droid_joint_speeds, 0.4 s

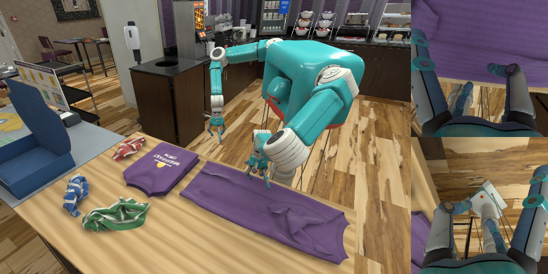R joints 74 42 -108 104 -110 54 80, 370 -180 881, 0 0 -100, -100 -9 0, 40, tips 0 -26 123, 97 0 108, 0 27 123, -95 0 110. L joints 60 49 -104 128 -133 66 118, 242 202 880, 0 -1 -100, 96 27 -1, 40, tips 0 27 123, 96 0 108, 0 -27 123, -93 0 111. Torso joints 598. Base. Camera 539 916 1590, -8 -83 -55, -99 11 -2

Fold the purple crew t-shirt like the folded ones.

[0.00, 0.00, 0.00, 0.00, 0.00, 0.00, 0.00, 0.69, 0.000, 0.000, 0.000, 0.000, 0.000, 0.000, 0.000, 0.000, 0.000, 0.000, 0.000, 0.000, 0.02, 0.37, -0.18, 0.23, -0.14, -0.14, -0.38, 0.65, 0.000, 0.004, 0.000, 0.000, 0.000, 0.000, 0.000, -0.003, -0.001, 0.000, 0.000, 0.000, -0.001, 0.003, 0.000, 0.001]
